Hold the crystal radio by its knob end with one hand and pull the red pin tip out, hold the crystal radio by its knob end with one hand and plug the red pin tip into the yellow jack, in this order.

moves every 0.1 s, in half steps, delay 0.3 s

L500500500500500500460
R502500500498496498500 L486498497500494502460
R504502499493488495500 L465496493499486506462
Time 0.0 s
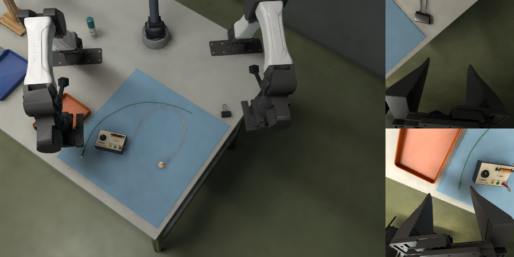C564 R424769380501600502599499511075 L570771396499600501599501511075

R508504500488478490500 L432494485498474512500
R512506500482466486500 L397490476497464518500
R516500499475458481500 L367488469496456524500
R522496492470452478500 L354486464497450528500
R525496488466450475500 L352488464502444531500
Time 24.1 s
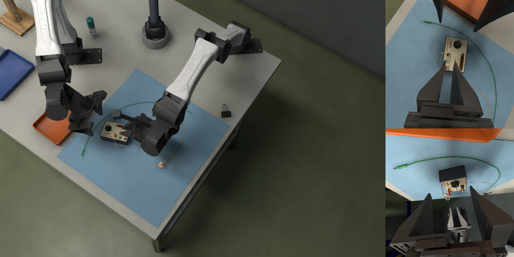C564 R441777388562576479527504596075 L466771380439578515525501597016

hold
hold
hold
hold
hold
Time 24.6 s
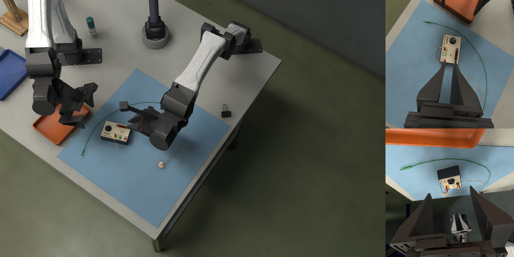C564 R437774392561577484526500597075 L470765382440578517525499597016

hold
hold
hold
hold
hold
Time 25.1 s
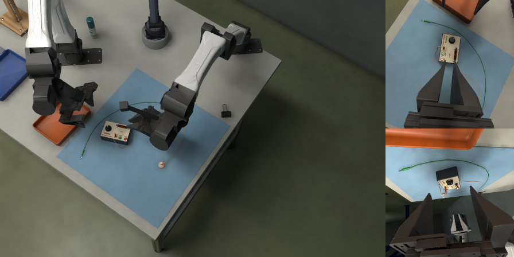C564 R437774392561577484526499597075 L470765382441579517526498597016

hold
hold
R503480494
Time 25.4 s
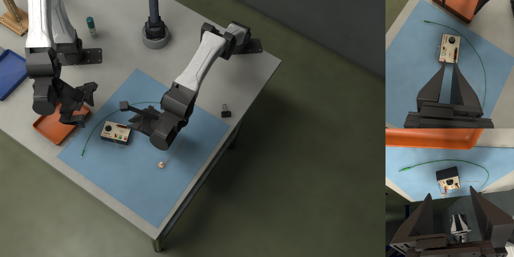C564 R437774392561577484526499597075 L470765382441579517526498597016

done
